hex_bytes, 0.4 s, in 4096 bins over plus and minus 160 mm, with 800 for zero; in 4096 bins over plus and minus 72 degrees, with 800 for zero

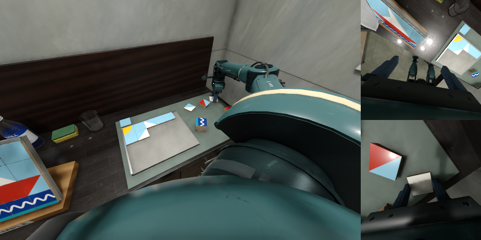R 225 476 665, 1 100 0, 5 0 100, 55. L -391 126 142, 0 100 -1, 71 0 71, 110. Base. Head -45 46. Camera 501, 0 72 69, 100 0 0

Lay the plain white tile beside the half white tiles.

7FC7FC77E800800800991800800800800800800000800800800800800
